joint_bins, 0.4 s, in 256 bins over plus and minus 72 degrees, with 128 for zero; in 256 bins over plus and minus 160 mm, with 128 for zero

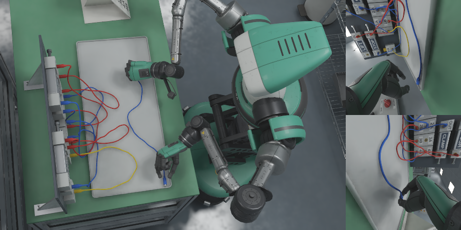R joints 134 40 -121 126 49 -92 60, 523 -198 34, 18 -69 -70, 98 21 4, 0, tips 15 36 124, 16 57 125, 7 44 65, -10 41 57, -22 41 52. L joints 131 49 -119 138 39 -108 52, 475 249 56, 20 82 -53, -98 21 -4, 9, tips 15 -31 124, 15 -65 126, 7 -44 75, -10 -40 66, -22 -39 60. Torso joints 158. Base. Camera 720 570 1592, -19 -33 -93, -97 20 13

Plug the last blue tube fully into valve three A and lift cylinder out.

129 126 131 127 131 126 127 0 128 128 128 128 128 128 128 128 127 128 129 127 128 128 127 128 128 128 128 128 128 128 24 128 128 128 128 128 128 128 128 128 128 128 128 128 128 128 128 128 128 128
